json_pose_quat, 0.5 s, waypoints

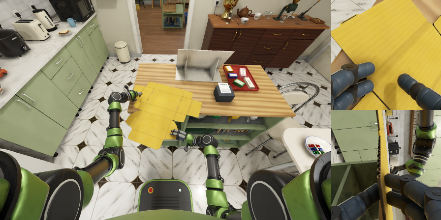R 446 -48 2, 39 92 -1, 0 1 100, 0, tips 0 -9 144, 12 6 146, -12 5 145. L 743 223 28, 60 -9 -80, 33 -88 35, 26, tips 0 22 146, 12 -21 147, -12 -21 146. Base. Head 0 54. Camera 106 0 745, 58 0 -81, 0 -100 0
{"right": {"position": [0.446, -0.048, 0.002], "rotation": [0.139, 0.140, 0.696, 0.691], "gripper": 0.000, "thumb": [0.000, -0.009, 0.144], "index": [0.012, 0.006, 0.146], "middle": [-0.012, 0.005, 0.145]}, "left": {"position": [0.743, 0.223, 0.028], "rotation": [0.119, 0.923, 0.215, 0.295], "gripper": 0.026, "thumb": [0.000, 0.022, 0.146], "index": [0.012, -0.021, 0.147], "middle": [-0.012, -0.021, 0.146]}, "base": [0.000, 0.000, 0.000], "head": [0.001, 0.949]}

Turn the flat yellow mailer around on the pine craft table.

{"right": {"position": [0.431, 0.068, 0.003], "rotation": [0.193, 0.192, 0.681, 0.679], "thumb": [0.000, 0.002, 0.139], "index": [0.012, -0.004, 0.141], "middle": [-0.012, -0.004, 0.141]}, "left": {"position": [0.805, 0.232, 0.029], "rotation": [0.097, 0.902, 0.252, 0.337], "gripper": 0.027, "thumb": [0.000, 0.023, 0.146], "middle": [-0.012, -0.021, 0.147]}}
